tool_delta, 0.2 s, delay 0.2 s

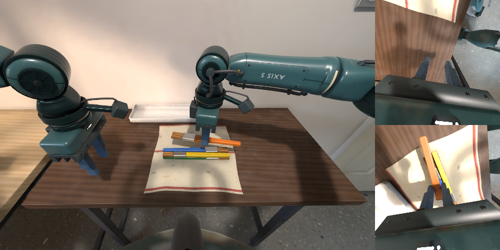R 52 325 316, 0 100 -1, -20 -1 -98, 20. L -204 297 215, 0 100 0, -2 0 -100, 38. Base. Head 0 41. Camera 391, 0 66 75, 100 0 0

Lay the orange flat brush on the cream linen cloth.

R477516499500500479480 L500500500 B500500500 E500500
